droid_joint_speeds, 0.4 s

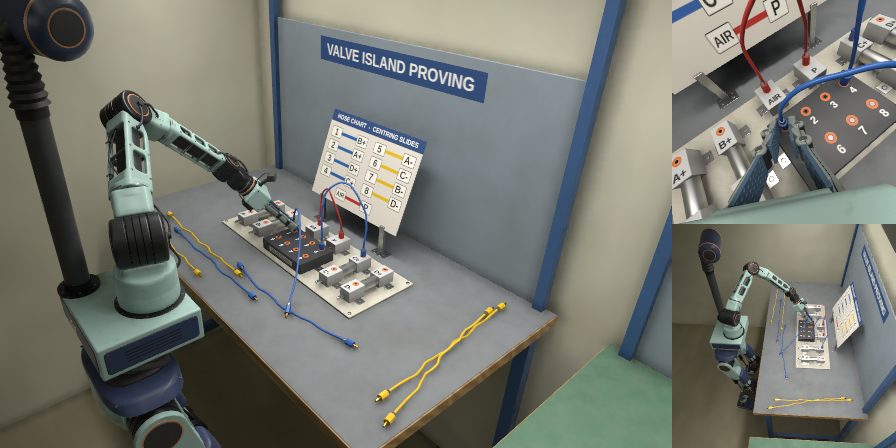R joints -74 58 -45 99 -9 20 82, 582 264 79, 61 -27 -75, -40 -92 1, 16. Torso joints 421. Base. Camera -257 -981 899, 56 67 -48, 77 -63 2

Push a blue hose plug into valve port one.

[0.04, 0.05, 0.05, -0.02, 0.02, -0.03, 0.00, 1.00, -0.001, 0.000, 0.000, 0.000]
